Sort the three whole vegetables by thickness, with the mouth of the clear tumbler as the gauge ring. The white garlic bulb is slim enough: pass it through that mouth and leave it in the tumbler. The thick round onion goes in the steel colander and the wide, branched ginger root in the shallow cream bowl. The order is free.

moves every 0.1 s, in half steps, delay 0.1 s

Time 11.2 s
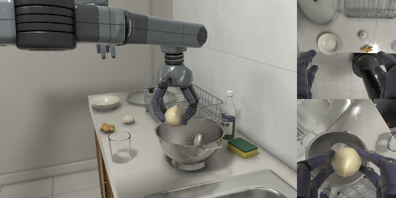C518 R523591473502600502409501540054t523463675i522536675m478537675r478464675e455509389 L449554593500600500528500404151t522588676i522412676m478412676r478588676e345503594

R549566521
R533558509
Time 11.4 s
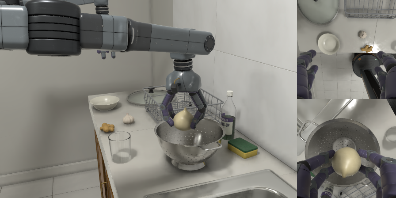C518 R529598476503600502409502540054t523463675i522536675m478537675r478464675e455513399 L449555594500600500528500404151t522588676i522412676m478412676r478588676e345503594

R519542504
R510522500
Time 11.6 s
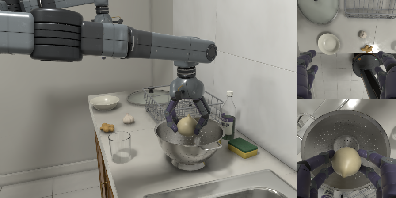C518 R531603478503600502409502540054t523463675i522536675m478537675r478464675e454517405 L449555594500600500528500404151t522588676i522412676m478412676r478588676e345503594

hold
R506504499
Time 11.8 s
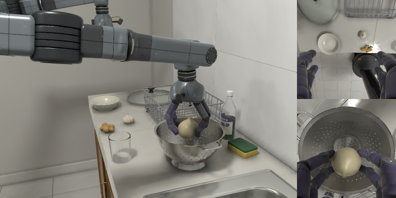C518 R532604478504600502409503540054t523463675i522536675m478537675r478464675e454519406 L449554593500600500528500404151t522588676i522412676m478412676r478588676e345503594

hold
R504506501
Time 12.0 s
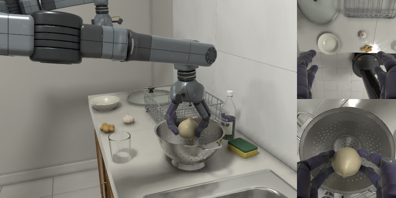C518 R532604478505600502409503540054t523463675i522536675m478537675r478464675e454518406 L449554593500600500528500404151t522588676i522412676m478412676r478588676e345503594

R506518499
R506534499
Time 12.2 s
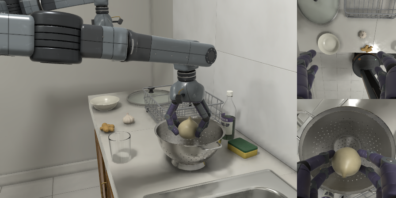C518 R532605478505600502409503540054t523463675i522536675m478537675r478464675e454519406 L449555593500600500528500404151t522588676i522412676m478412676r478588676e345503594

R506550499
R506558499
